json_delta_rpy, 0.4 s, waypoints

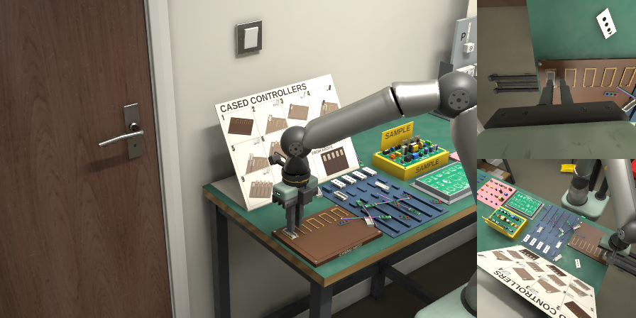R 420 319 39, 0 1 -100, 7 -100 -1, 13. Camera -548 1130 857, 74 -50 -45, -56 -83 -2

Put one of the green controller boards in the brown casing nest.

{"arm": {"position": {"x": -22.9, "y": -95.6, "z": 8.9}, "rotation": {"roll": -0.4, "pitch": 0.2, "yaw": 29.2}}}
